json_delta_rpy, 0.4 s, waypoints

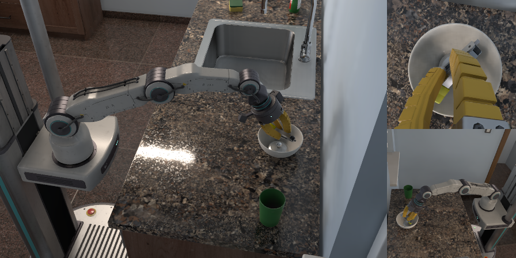R 754 145 83, 50 10 -86, 38 -92 11, 17. Camera 710 -963 1132, -16 70 -69, 98 20 -2

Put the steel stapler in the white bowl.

{"arm": {"position": {"x": 7.1, "y": 1.4, "z": -25.8}, "rotation": {"roll": 0.1, "pitch": -0.1, "yaw": 0.0}, "grip": 0.00}}
